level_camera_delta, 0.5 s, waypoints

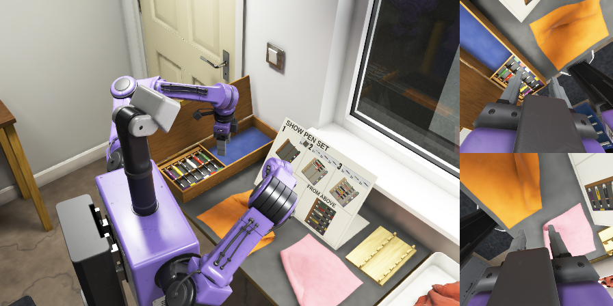R 142 1172 1000, 0 100 0, 97 0 25, 47. L -18 1061 1230, -1 100 0, -22 0 -98, 57. Base. Camera 1309, 0 66 75, 100 0 0

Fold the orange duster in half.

R455547501500459500503 L480646435500557499493 B500500500
